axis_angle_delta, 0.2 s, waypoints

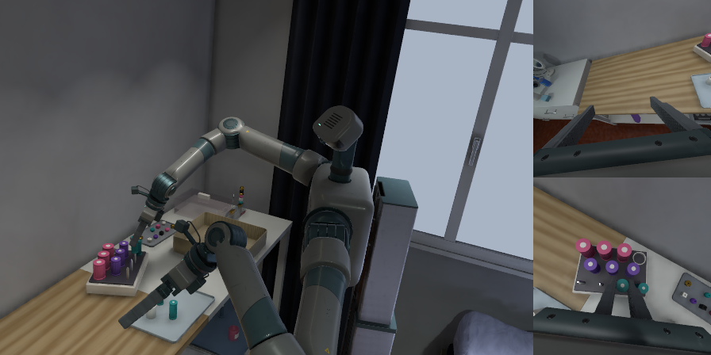R 747 -156 144, 41 4 -91, 12 -99 1, 25. L 469 491 370, 67 11 -73, -8 -97 -22, 128. Base. Camera 139 1345 1059, 9 -93 -36, -99 -14 10

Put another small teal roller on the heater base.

right position: 0.0 0.0 -3.6; rotation: 0.92 -0.39 0.02 0.2; gripper: 0.0
left position: 0.0 0.0 0.0; rotation: 0.68 -0.73 -0.04 0.1
base: 0.0 0.0 0.0
